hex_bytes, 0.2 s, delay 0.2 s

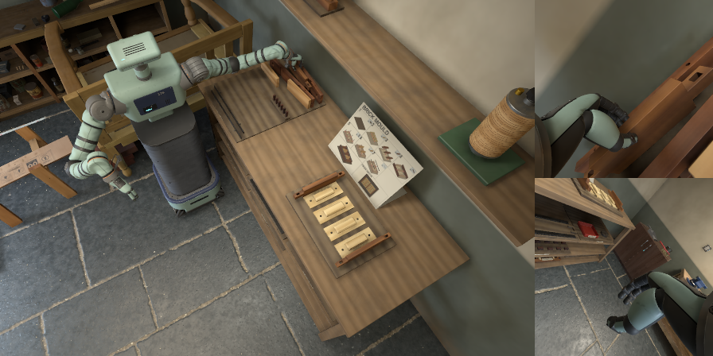R -598 1243 628, 0 100 -1, 76 0 -66, 32, tips 13 17 104, 18 62 105, 3 62 105. L 176 1284 1478, 12 99 7, -87 14 -47, 15, tips 13 -25 104, 18 -53 105, 4 -54 105. Base. Camera 1388, 0 87 50, 100 0 0

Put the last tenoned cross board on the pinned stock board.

80080080080080080099B8008008008008008008008008008037CC6B2800800800FF08107FA800800800800800800800800800800
